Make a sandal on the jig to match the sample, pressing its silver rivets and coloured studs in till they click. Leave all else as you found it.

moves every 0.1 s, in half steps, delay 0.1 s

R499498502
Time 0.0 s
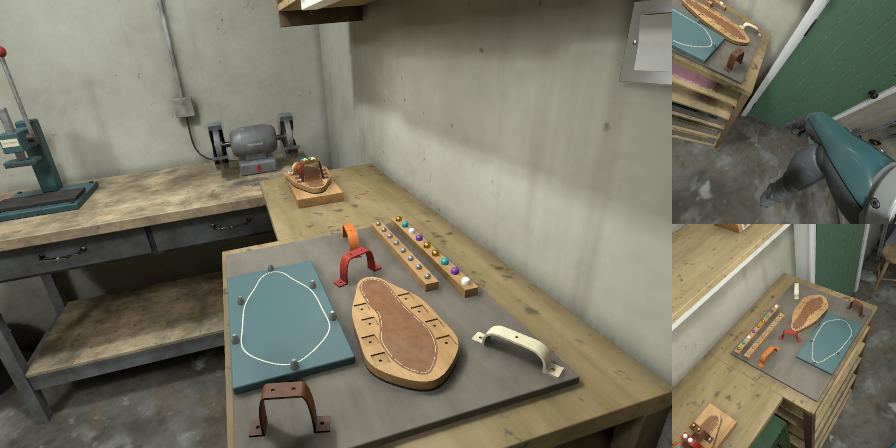C524 R409562280499600500600501497096t515488623i521606624m504606625r487607622l472604602e308512253

B502503500
B506510501
B511520502
B517530504
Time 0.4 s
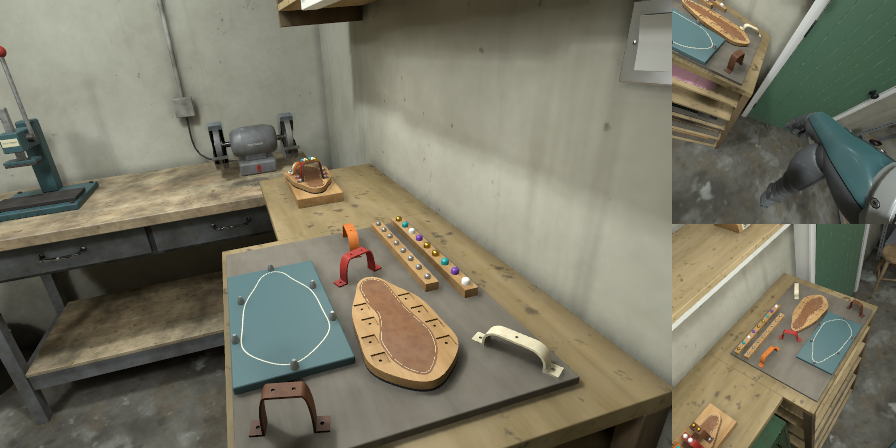C524 R411562282499600500600501497096t515488623i521606624m504606625r487607622l472604602e309512254

R503500509 B522540505
B526547505
B529551506
B531554506
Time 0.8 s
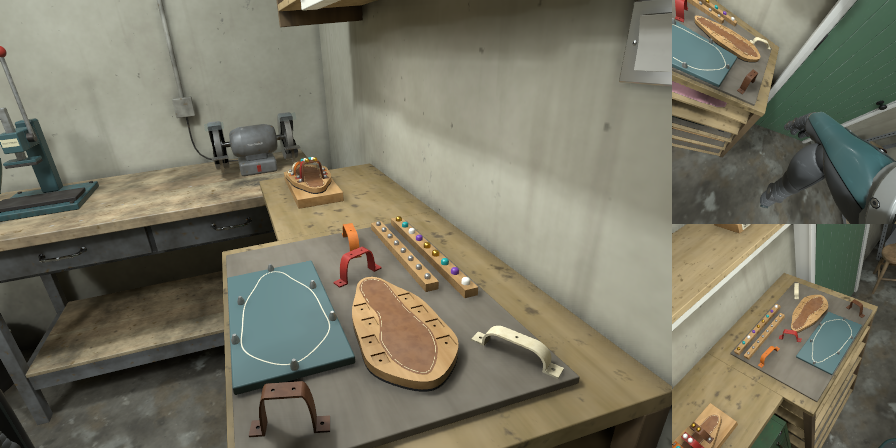C524 R423562302499600500600501499096t515488623i521606624m504606625r487607622l472604602e321512270

B532556506
B532556506
B531554507
B528550506
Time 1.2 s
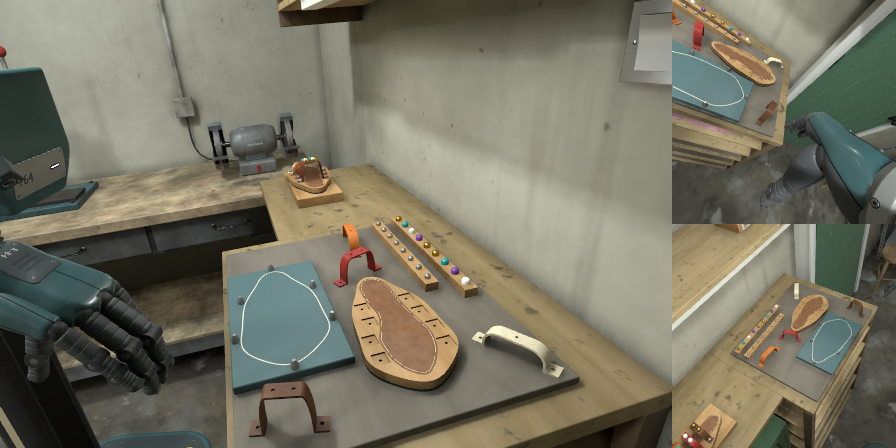C524 R439562328499600500600501500096t515488623i521606624m504606625r487607622l472604602e337512294

B525545505
B521537504
B516529503
B511520502
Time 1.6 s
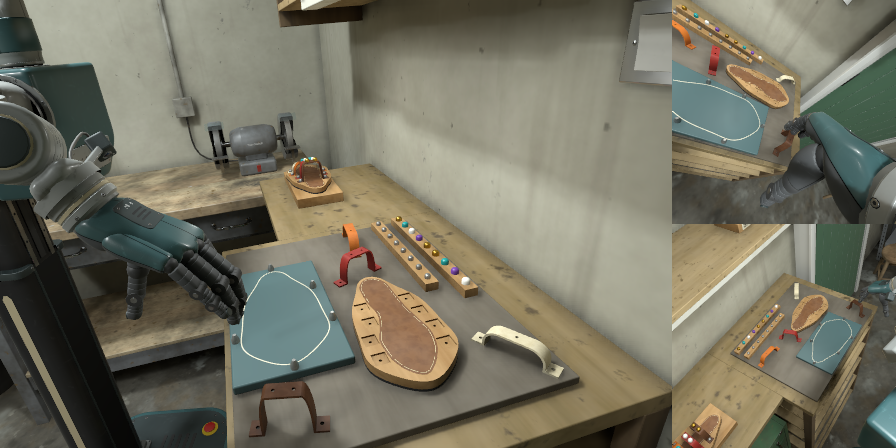C524 R451562349499600500600501502096t515488623i521606624m504606625r487607622l472604602e350512314

B506510501
R497498501
hold
hold
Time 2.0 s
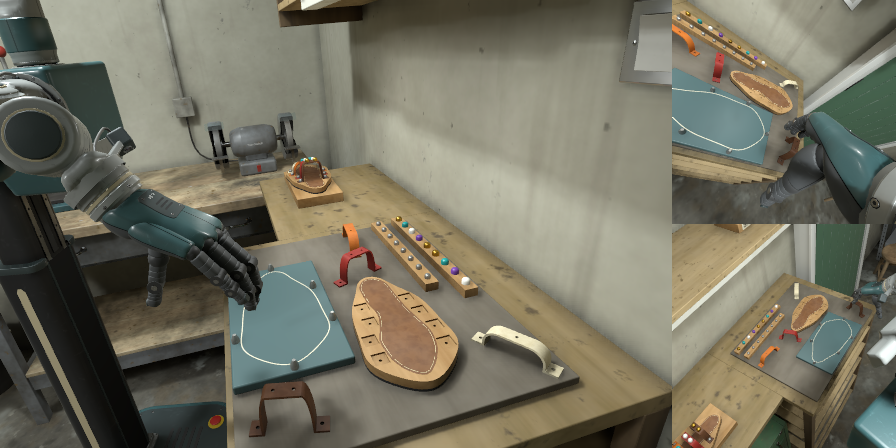C524 R454562352499600500600501502096t515488623i521606624m504606625r487607622l472604602e353511320

hold
hold
hold
hold
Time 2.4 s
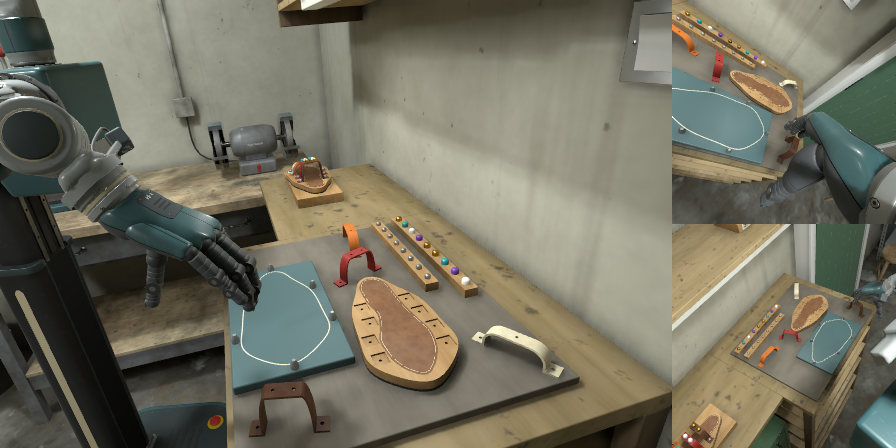C524 R453562352499600500600501502096t515488623i521606624m504606625r487607622l472604602e354512319

hold
hold
Rt500496499i500505498m500502499r500501500
Rt499488494i500514493m500509495r500506497l500502498
Rt499482489i500520487m500517489r500514492l499508495
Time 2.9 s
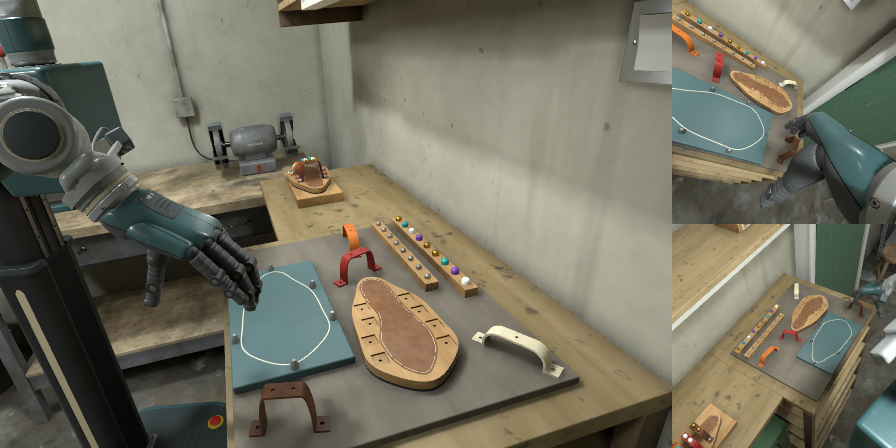C524 R454562353499600500600501502096t515485622i521609623m504608625r487607622l472604602e354512320

Rt501481486i500519486m500515489r500516489l498516487
Rt502487489i500514487m500515488r500516488l498518483
Rt500494494i500505494r500511490
Ri500501498l499506493
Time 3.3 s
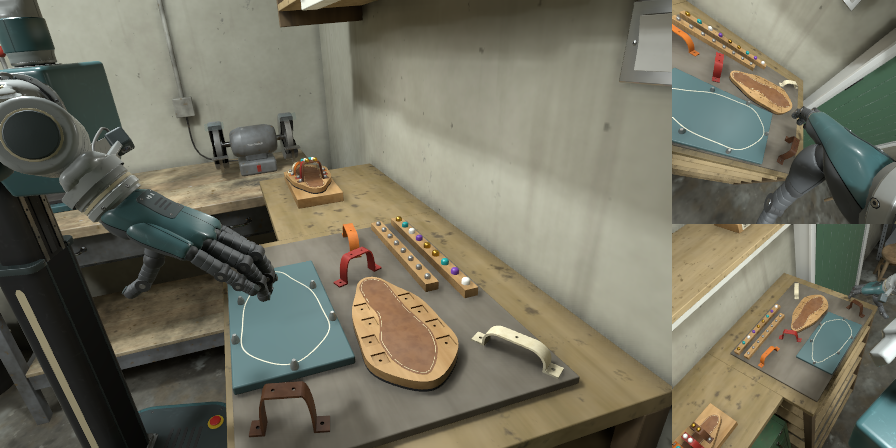C524 R454562353499600500600501502096t516465608i521630608m504627611r487627609l471620589e354512320

Rl499504495
hold
R500498507503500499500
R501498513507502500500
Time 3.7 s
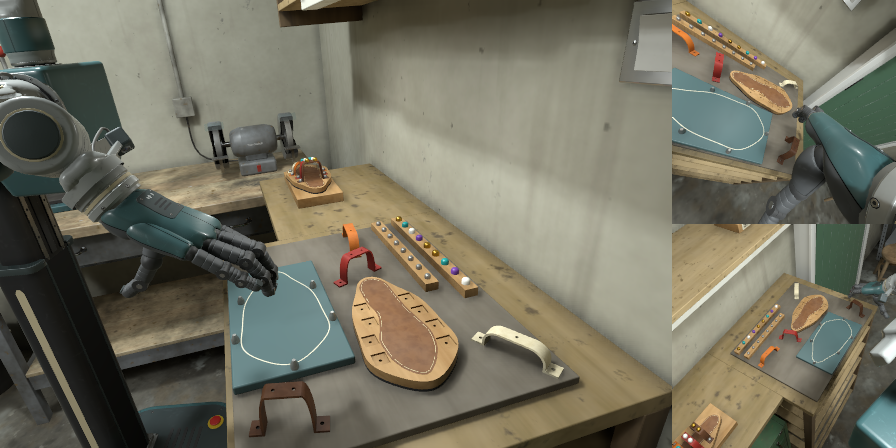C524 R454562353499600500600501502096t515464607i521630607m504631608r487631604l470623586e354512320

R505498521514506500500l499502497
R508498532523508501500
R511494541531510501500
R514490548539514502500
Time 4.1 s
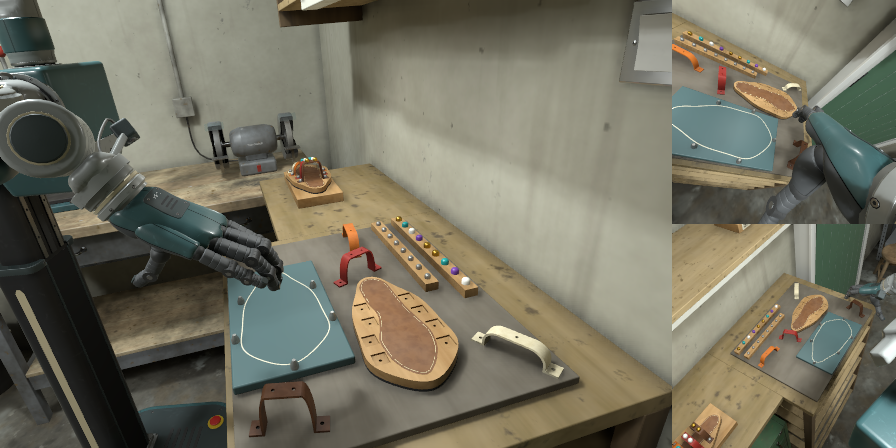C524 R455561358499599514600502498096t515464607i521630607m504631608r487631604l470623586e355512319

R516486554545518504500
R520480559553520507500
R524472565559524509500
R527464567566528513500
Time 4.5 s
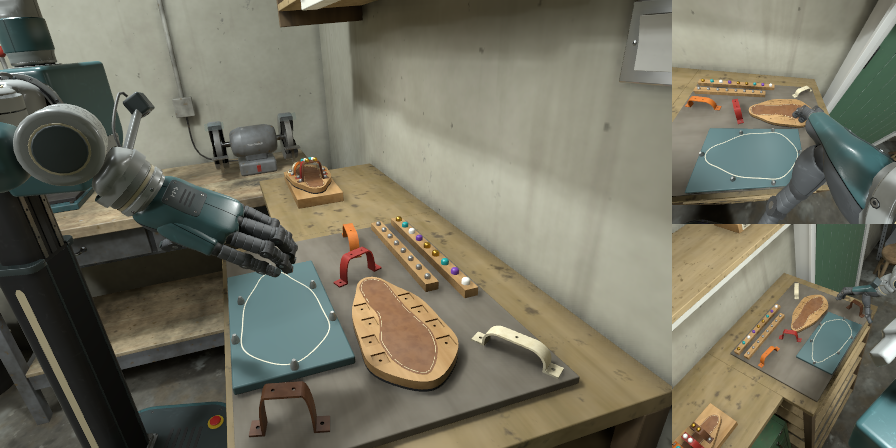C524 R459557371499587549598509485096t515464607i521630607m504631608r487631604l470623586e359512319

R530456566573530518500
R538448562578532521500
R543438554581534526500
R549432545586536529500
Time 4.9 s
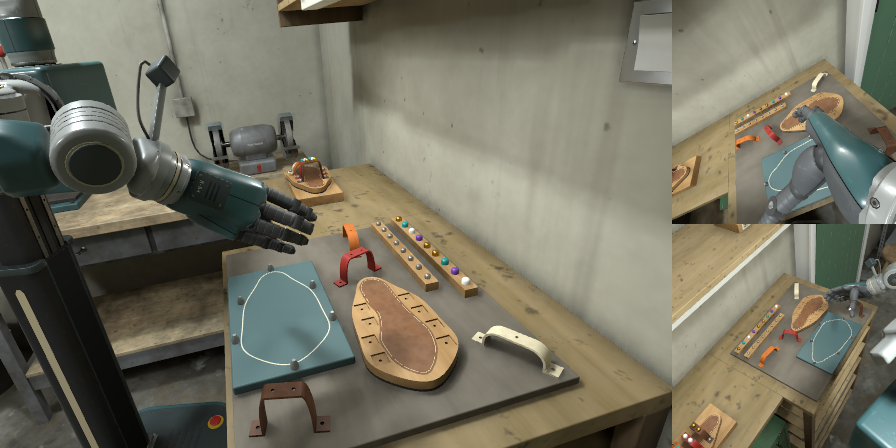C524 R467546387506548587590536475096t515464607i521630607m504631608r487631604l470623586e365513318

R557428534590540534500
R564426519594542539500
R571428502598542544500
R577436487600542548500
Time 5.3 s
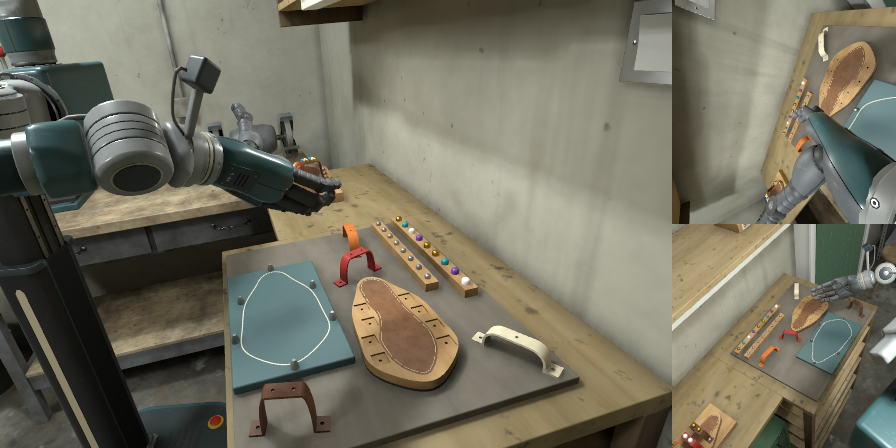C524 R482528392530487595567573488096t515464607i521630607m504631608r487631604l470623586e374514318

R581446473602542552500
R582458461604542553500
R581474451604542556500
R577492446603542558500
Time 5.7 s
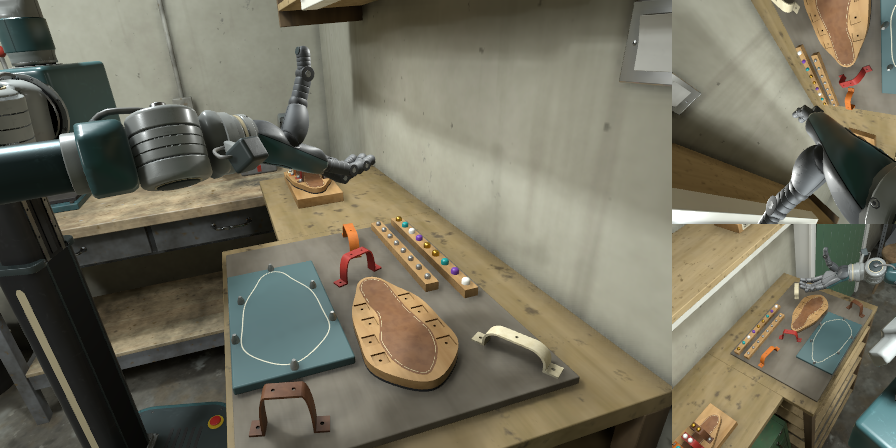C524 R502516383570449550537586536096t515464607i521630607m504631608r487631604l470623586e383515319

R571510444603542558500
R564526449603542558500e542488509
R553542454602544557500e541496511
R545560458607546563500e542496514
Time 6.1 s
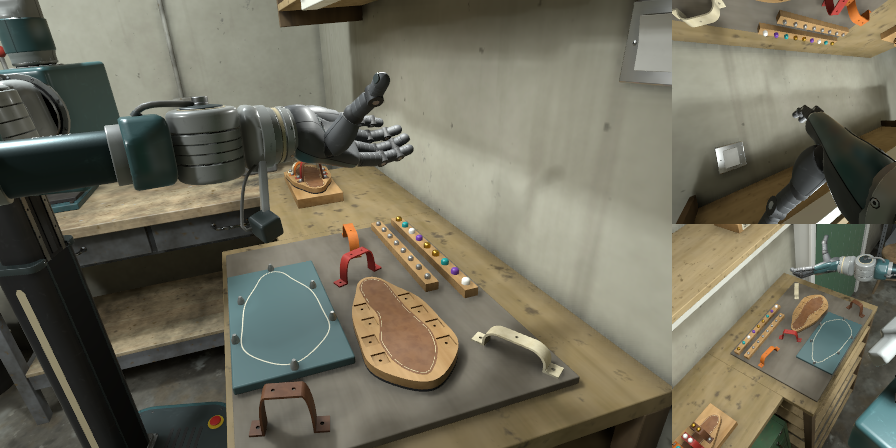C524 R518521369595469491525553581096t515464607i521630607m504631608r487631604l470623586e392513321

R533564472599544557500e542494514
R521564483591544552500e539492514
R510564492585544550500e536490515
R501562503578542548500e530488513
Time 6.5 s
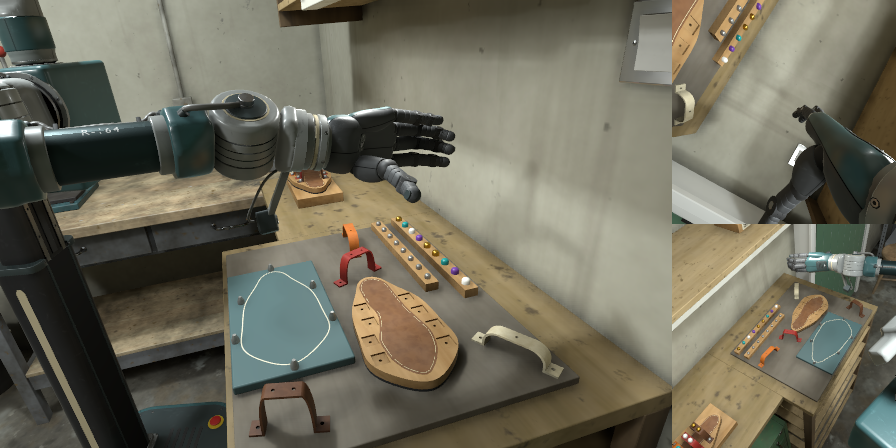C524 R525538361584532457545501589096t515464607i521630607m504631608r487631604l470623586e401512324

R493556510572542547500e533490515
R488550518565542544500e527486513
R483544525560540540500e529488515
R480536525554538539500e527492513
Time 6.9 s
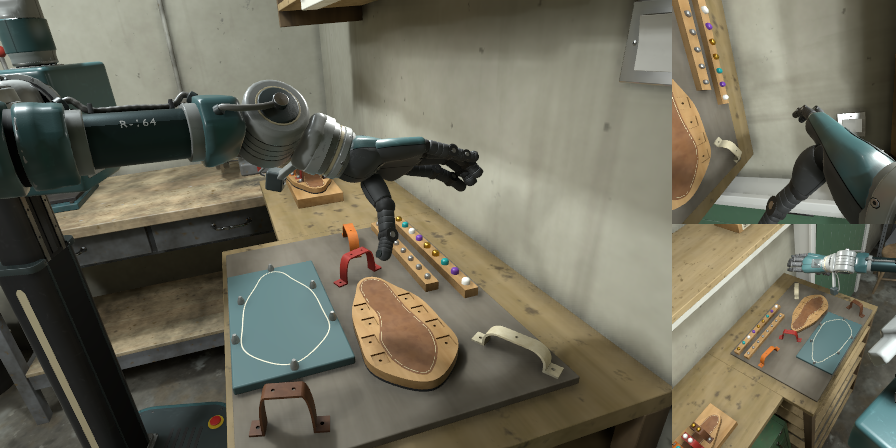C524 R523552364551578465574480564096t515464607i521630607m504631608r487631604l470623586e408509327

R479532527546534536500e521492512
R479526527539530531500e521494512
R480518525534528528500e515492510
R483512525528524523500
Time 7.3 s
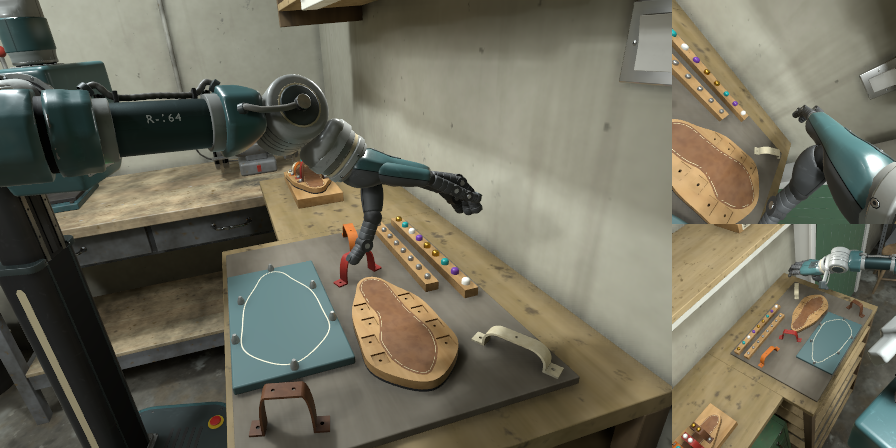C524 R518560370521597485592486536096t515464607i521630607m504631608r487631604l470623586e413507329

R485508522521520519500
R488504518518516517500
R489504512511510512500
R493502507506506506500
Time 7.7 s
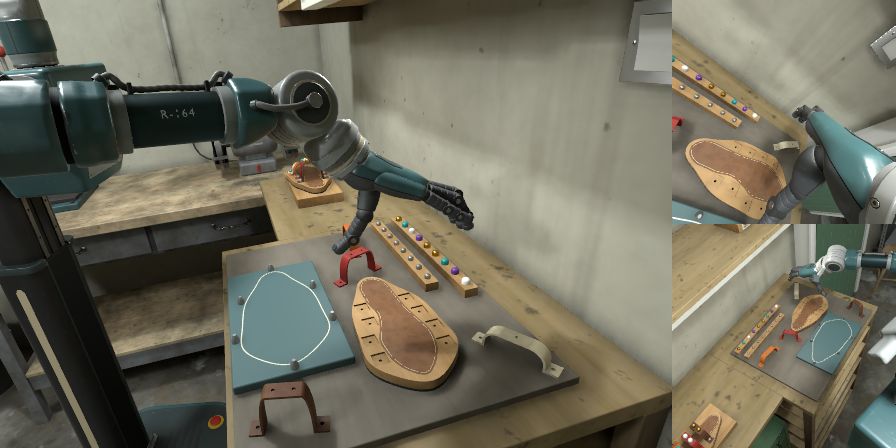C524 R514562374505600499598495521096t515464607i521630607m504631608r487631604l470623586e415506331

R495500504503502502500
hold
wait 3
R498498503
R495498504
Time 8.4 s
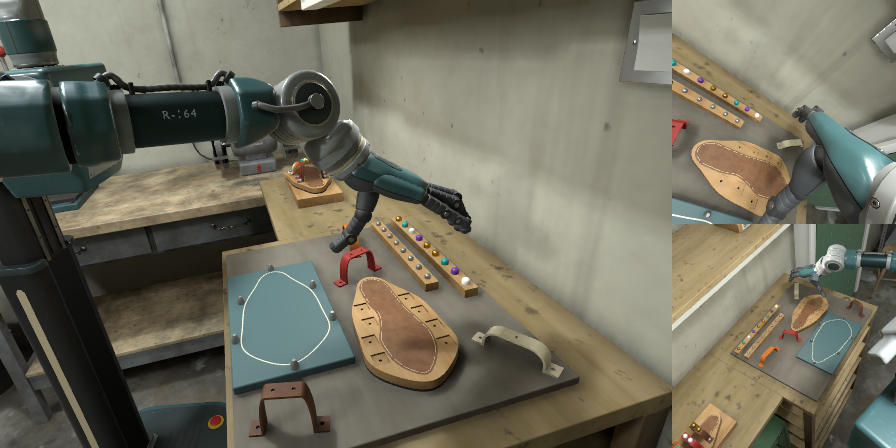C524 R514562375503600501598497519096t515464607i521630607m504631608r487631604l470623586e416506331

hold
hold
hold
R498500503
R498510503e502506501
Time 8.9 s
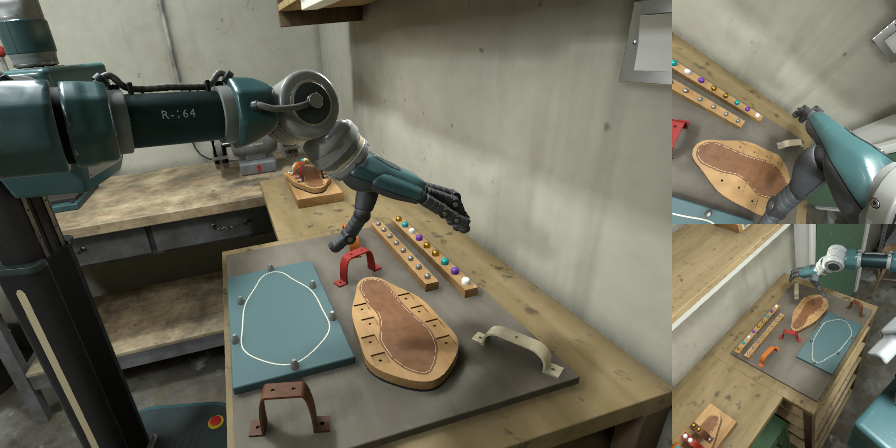C524 R514562375503600501598497519096t515464607i521630607m504631608r487631604l470623586e415506331

R498526503e502522501
R499542502e502538501
R497552501e502548501
R496550502e500550500
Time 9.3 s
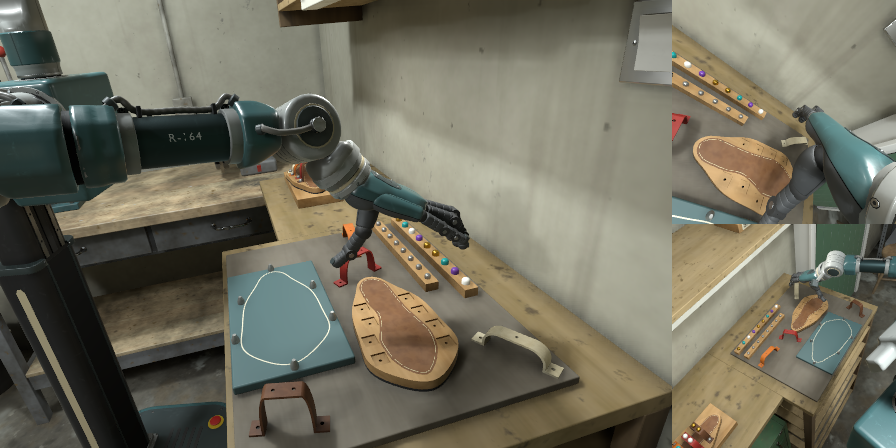C524 R514570375503600501598497519096t515464607i521630607m504631608r487631604l470623586e416510331

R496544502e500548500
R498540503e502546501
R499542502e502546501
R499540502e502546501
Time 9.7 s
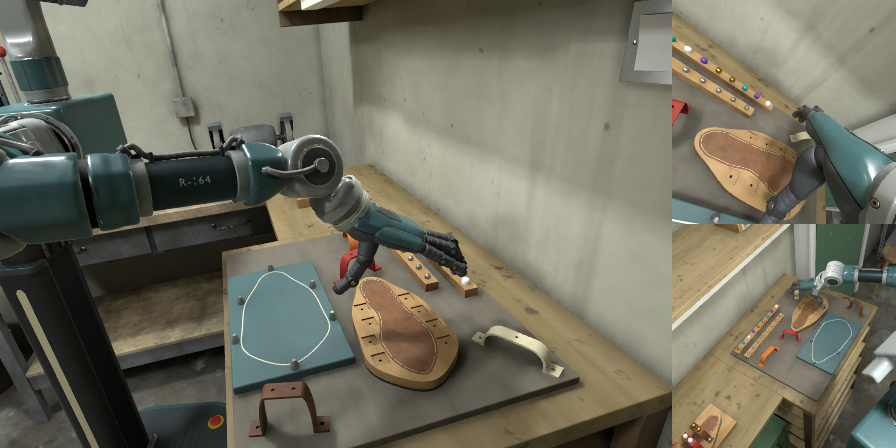C524 R513580375503600501598497519096t515464607i521630607m504631608r487631604l470623586e416521331

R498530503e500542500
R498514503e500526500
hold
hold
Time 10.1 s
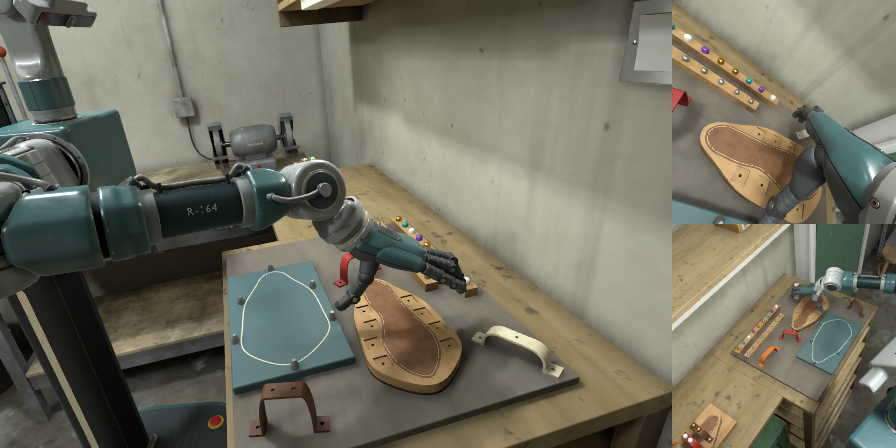C524 R514586375503600501598497519096t515464607i521630607m504631608r487631604l470623586e415529331

hold
hold
R502502487
R505502475
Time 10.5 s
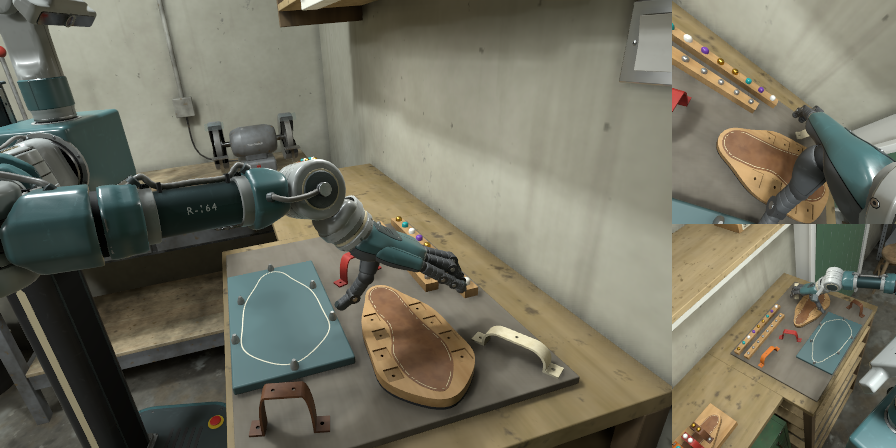C524 R514586375503600501598497519096t515464607i521630607m504631608r487631604l470623586e415529331

R509502470
R509504472498500499500
R504502483
hold
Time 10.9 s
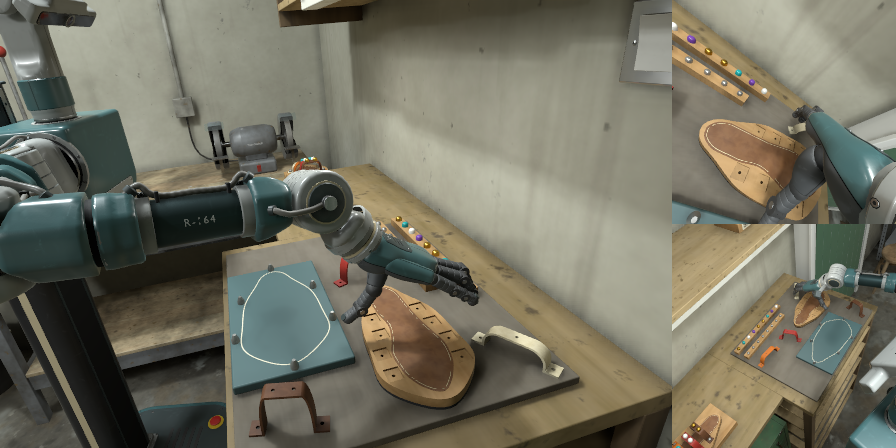C524 R516587368503600500598497519096t515464607i521630607m504631608r487631604l470623586e415530331

hold
R499498502
hold
R498502503t501503503i500497503m500497503r500497503l501496504
R498512503t501505505i500495505m500495505r500495505l502495505
R499526502i500494505m500495505
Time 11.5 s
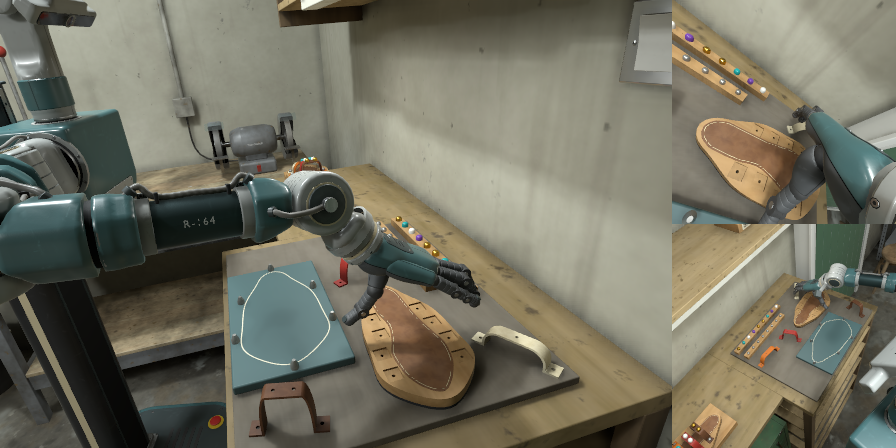C524 R516587368504600500598496519096t515465607i521629608m504630609r487630605l470621588e415530331

R499538502t500504503i500493505m500494504r500495504
R499542502t500503502m500495503r500495504
R499532502t500503502
R498522503i500501500m500501500
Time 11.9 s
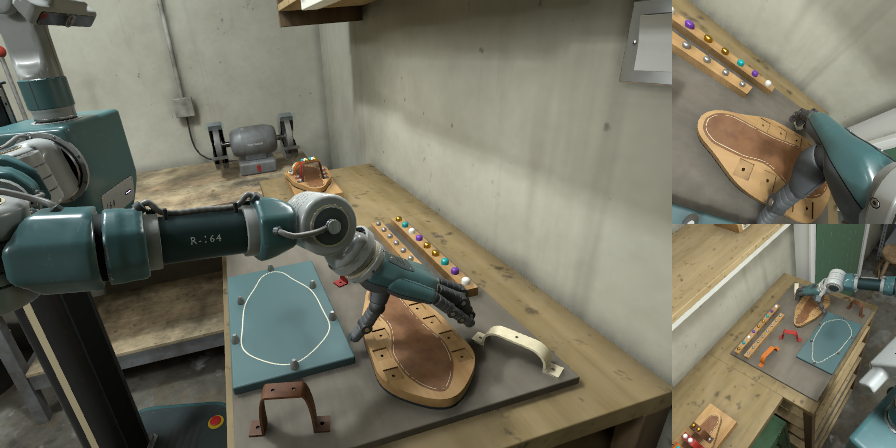C524 R516594368503600500598497519096t515470612i521621614m504623615r487623611l472615594e416532331

Rt500505503i500496502m500498501
R497502501t500510505i500492504m500496502r500494504l499498502
Rt499500500i500501500m500499501r500500499l499503497
Ri500498502m500496503r500495503l500495504
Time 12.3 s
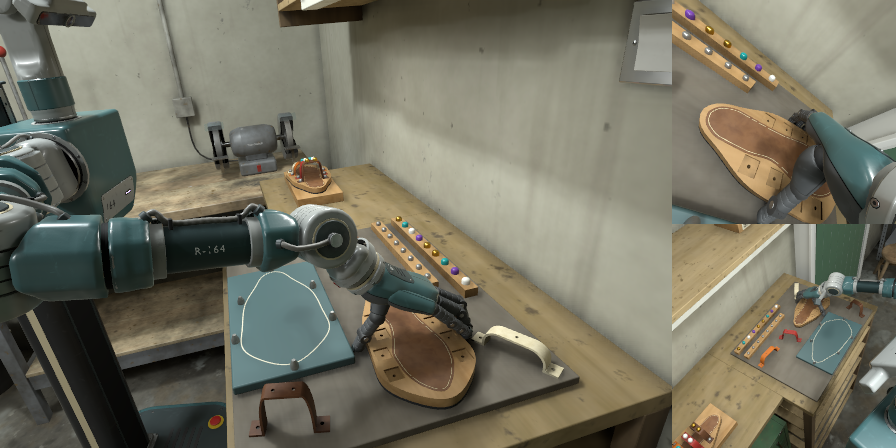C524 R516597368503600500598497519096t516474615i521617617m504620616r487620614l472614595e416533331

Ri500503498m500492506r500499500
R498500503t500499499i500501499m500495503r500501500l500495504
Rm500495503
Rt500510505i500494503m500498500r500499500
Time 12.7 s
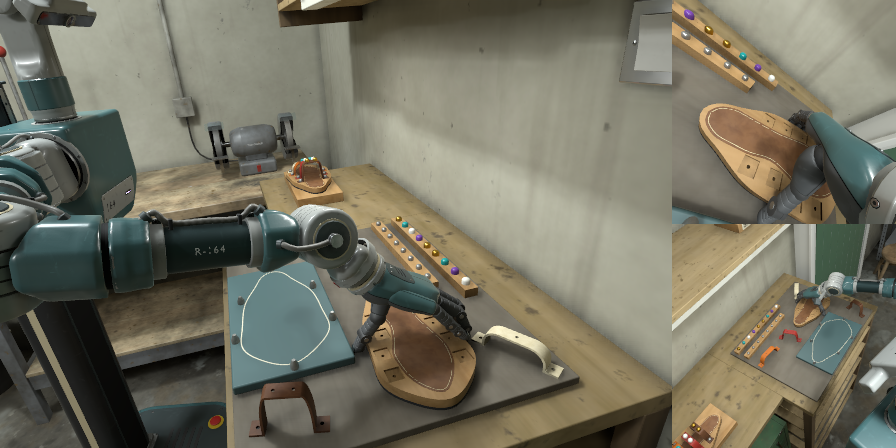C524 R516597368504600500598496519096t515472614i521619616m504615621r488619614l472608599e416533331

Rt501521509i500487506m500494501r500497501l500501499
Rt501531509i499482506m500490501r500496502
Rt501529508m500489501
Rt501531508i499484505m500486503r500497501l499500500
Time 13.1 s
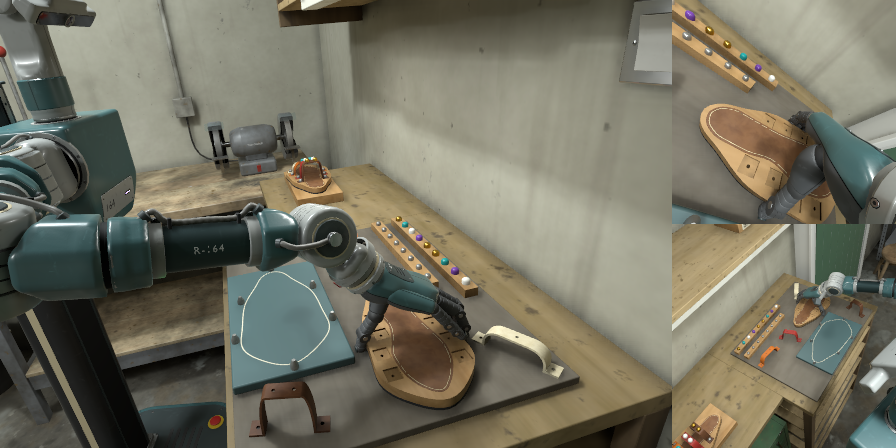C524 R516597368503600500598497519096t515478617i521613619m504614620r487617615l473607600e416533331

Rr500497501l499500500
Rt500531507i500485505
hold
hold
R499498502
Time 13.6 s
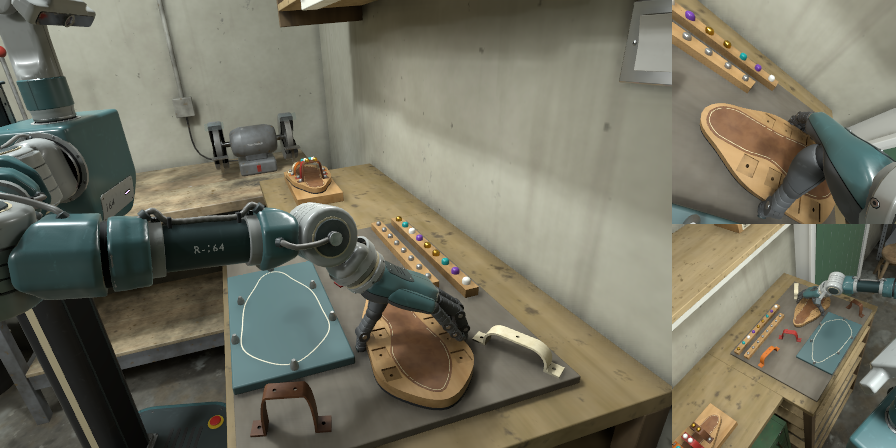C524 R516597368503600500598497519096t516479618i521612619m503613621r487616615l472605602e416533331

R499490502t498530507m501486503
R499480502e500492500
R498468503t497528506i500483505r500496502e500488500
R495460504e498490499
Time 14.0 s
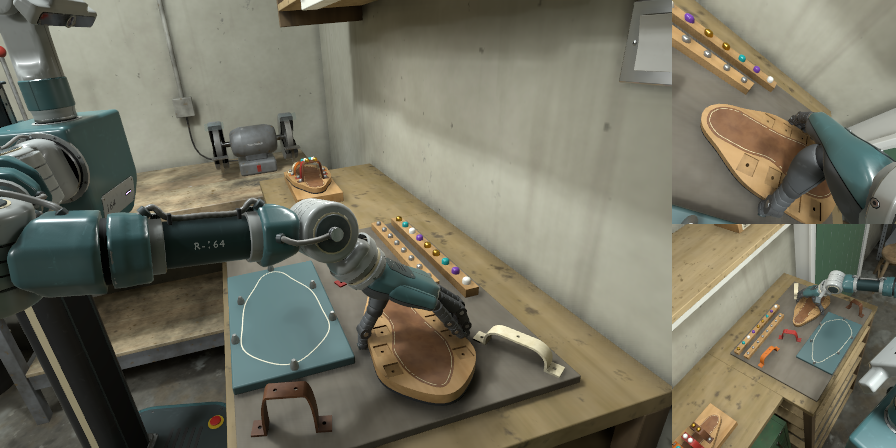C524 R516595368503600500598497519096t516480619i521613619m504614621r487617615l472605602e416533331

R492458504e492486497
R476462510e484490492
R458466520t497527506r501495502e474496485
R437480525e463502480
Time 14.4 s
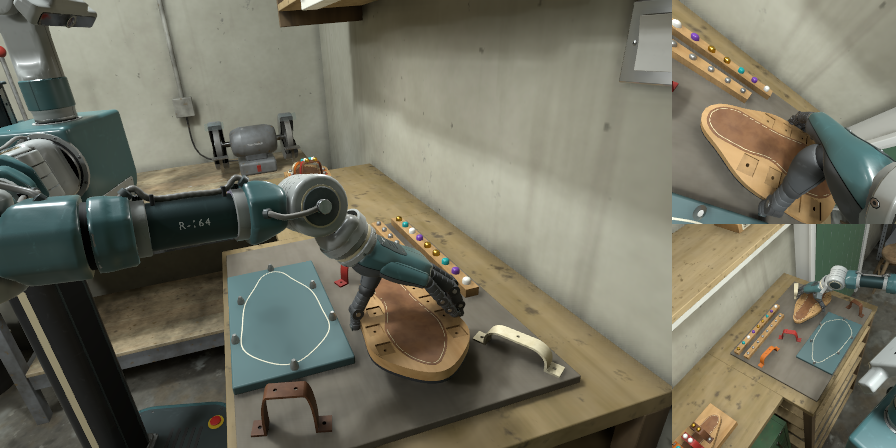C524 R513587369504600500598496519096t516480619i521613619m504614621r487617615l472605602e414530330

R424492531e457504478
R419496534e452508477
R420494536t497526505i499482505m501484502r500494502e455506481
R419496534e454506483
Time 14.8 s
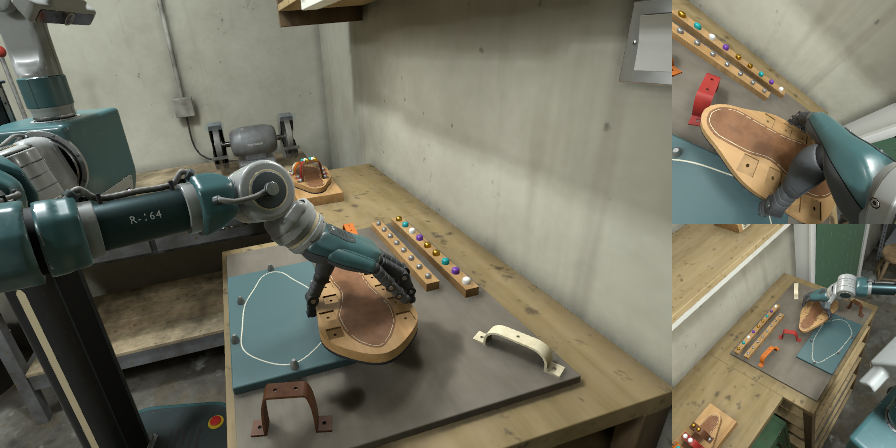C524 R497585375504600500598496519096t515480619i521613619m504614621r488617615l472605602e404530325

R420496533
R420496533
R422498534t497524506m501484503
R428502531
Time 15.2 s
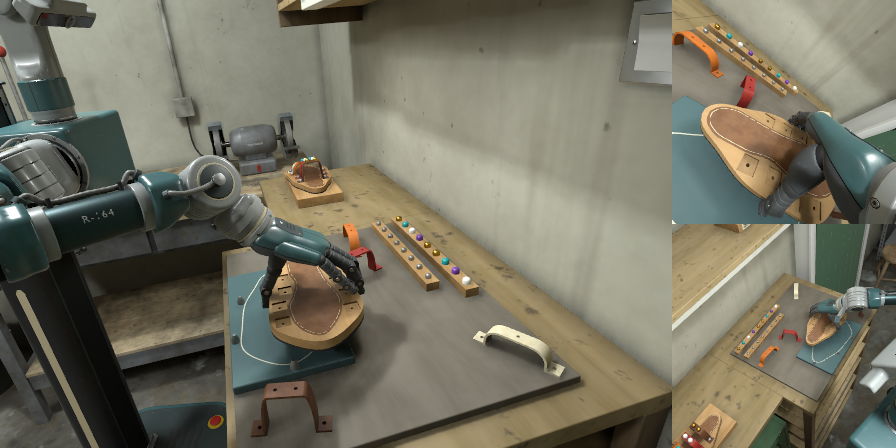C524 R479584382505600500598496519096t515480619i521613619m504614621r488617615l472605602e394532321

R439506526
R462516517
R484524509
R498518503
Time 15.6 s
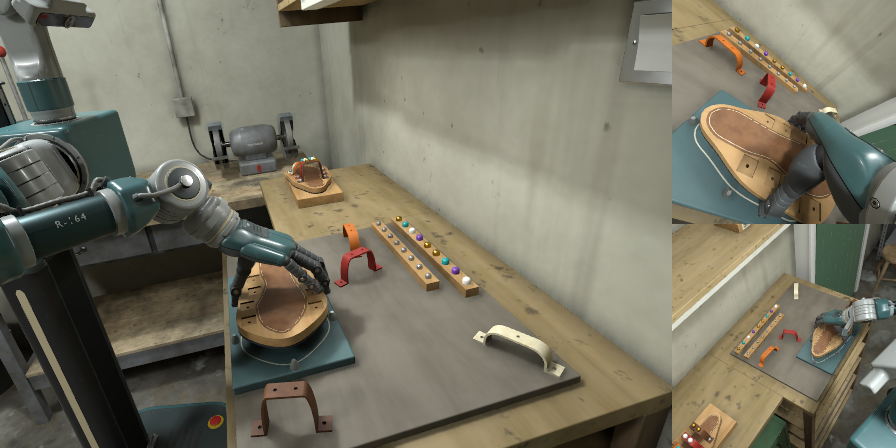C524 R469587386504600500598496519096t515479618i521613619m504614622r488616615l472605602e388535320

hold
Rt497524505
hold
hold
R496494502502498501500
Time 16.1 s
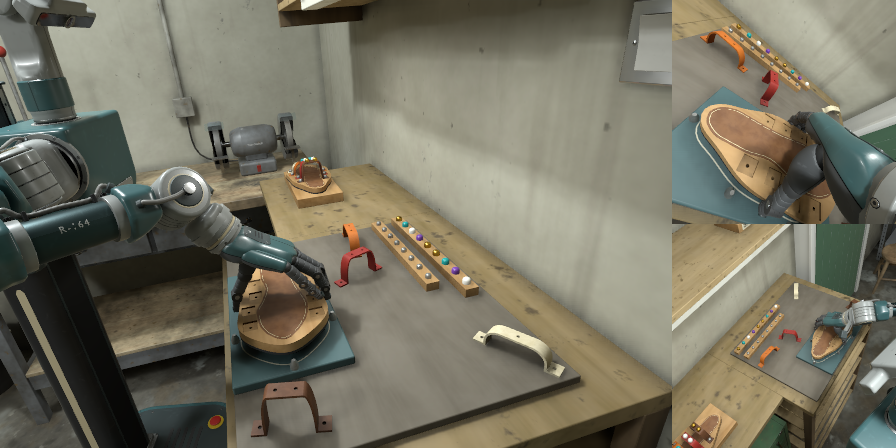C524 R469588386504600500598496519096t515480618i521613619m504614622r488616615l472605602e388535320

R494490501502496501500
R494496501
R496504502t496522505r500494503
R498508503
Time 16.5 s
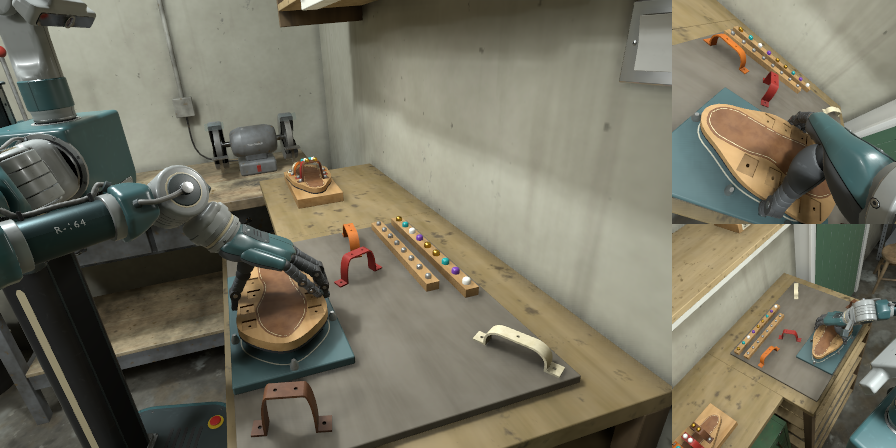C524 R468588386503600501598496521096t515480618i521613619m504614622r488616615l472605602e387535319

R499508502
R499508502t497522505r500492503
R499508502
R498506503
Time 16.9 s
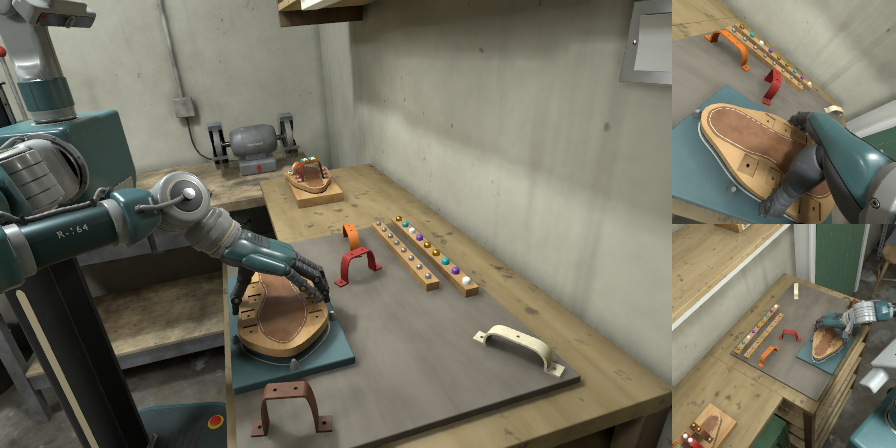C524 R468590386503600501598497521096t515480618i521613619m504614622r488616616l472605602e387536320

R498506503
R498506503
R499506502
R499504502
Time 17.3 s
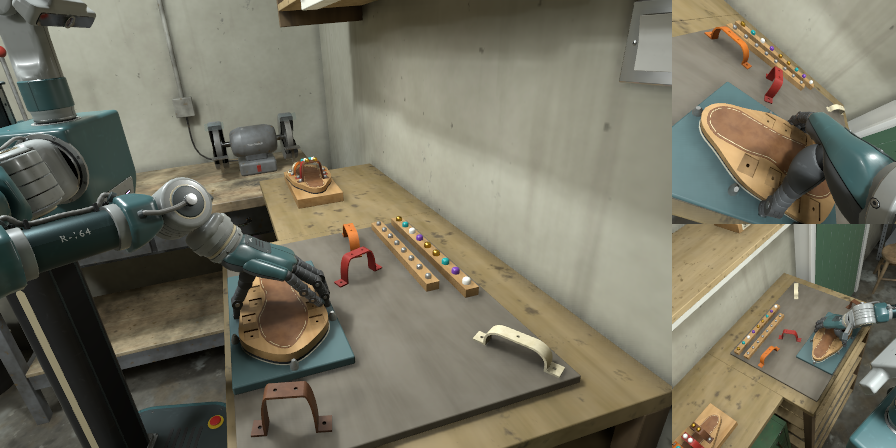C524 R468592387503600501598497521096t515480618i521613619m504614622r488616616l472605602e388536320

hold
hold
R499498502
hold
Ri499481505m502484502r500491503
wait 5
Rt498517505i500487504m501489502r500494502
Rt499504502i500496502m500497501r500498501l500501500
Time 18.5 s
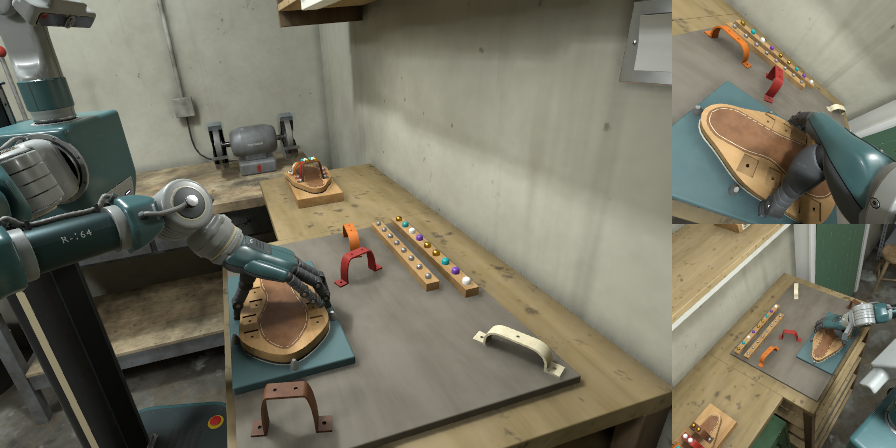C524 R468592386503600501598497521096t515480618i521612619m504613622r488616616l472605602e388536320

Rt500499500i500501500m500501500r500501500
Rt498499499i500501499m500501499r500502499l500501499
Rt501499498i500501498m500501498r500502498l500502498
Rt501498499i500502498m500502498r500502498l500503498
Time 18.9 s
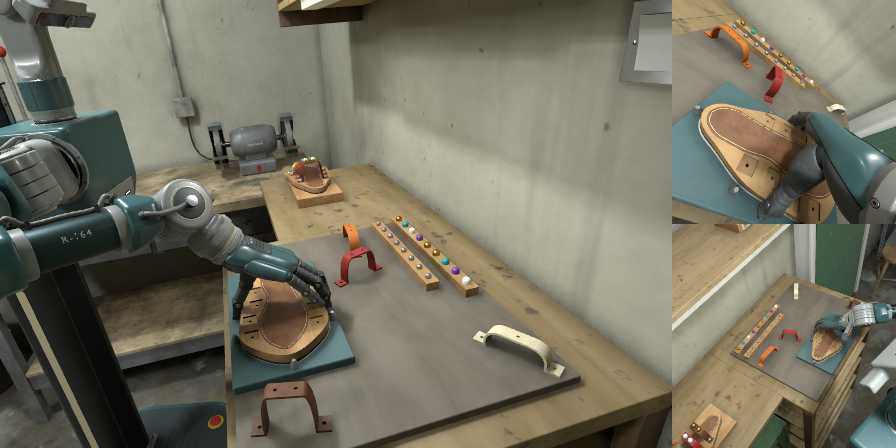C524 R468592386503600501598497521096t516477618i521615619m504616621r488618616l472606601e388536320

Rt501496497i500506496m500507495r500504496l500507495
Rt498496496i500506496m500506495r500503498l500510492
Rt498498498i500503498m500503497l500508493
hold
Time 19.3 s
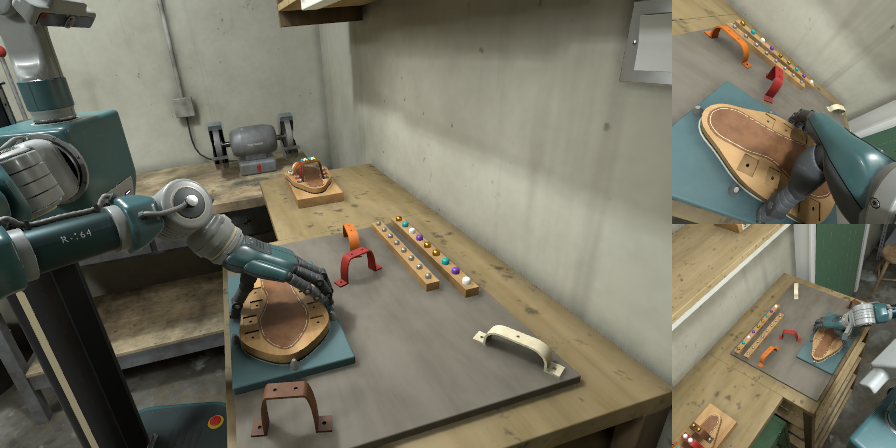C524 R468592386503600501598497521096t516474615i521620614m504621616r487621612l472613596e388536320

Ri500500501
hold
Rt501500500
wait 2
R496486502
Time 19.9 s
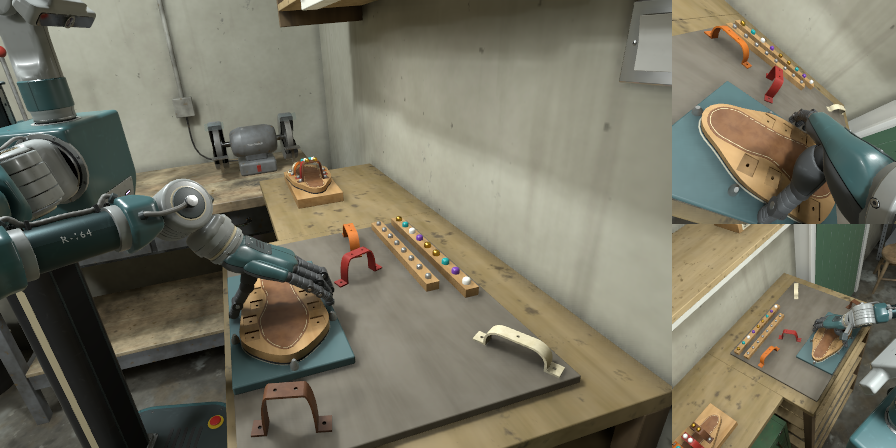C524 R468592386503600501598497521096t515473614i521621615m504622616r487622612l472618591e388536320

R496470499t500503502i500496502m500497502r500497502l500499501
R498458492t500508505i500491506m500492506r500492506l500494506
R501454477500502500500t500512507i500488508m500488508r500488508l500490508
R506462448501506503500i500490506m500489506r500492505l500490508
